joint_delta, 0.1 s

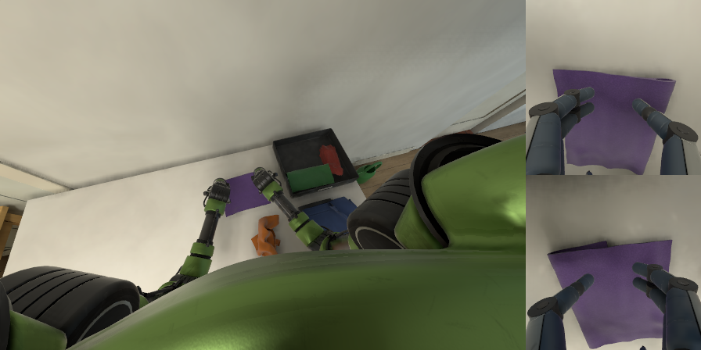R joints -22 -9 96 -21 -49 -148, 459 -102 60, 4 0 -100, -100 3 -4, 53, tips 0 -36 145, 12 34 146, -12 34 146. L joints -24 -9 96 -23 -50 -144, 452 95 60, 4 0 -100, 100 4 4, 52, tips 0 35 145, 12 -34 146, -12 -34 146. Torso joints 771. Base. Camera 92 -16 955, 42 -11 -90, -26 -97 0

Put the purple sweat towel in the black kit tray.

R501502492498506502499t500500500i500500500m500501500 L499501493497505506501t500500500i500499500m500499500 B500500500
